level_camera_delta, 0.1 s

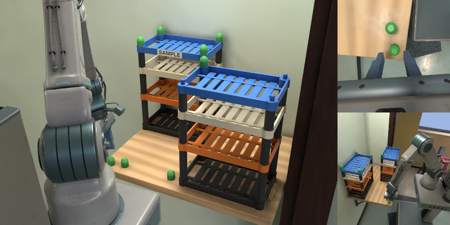R -214 657 978, 16 99 -5, -30 0 -95, 37. Base. Camera 1473, -1 47 88, 100 3 0

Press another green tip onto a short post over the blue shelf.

R503518498499500500500 B500500500
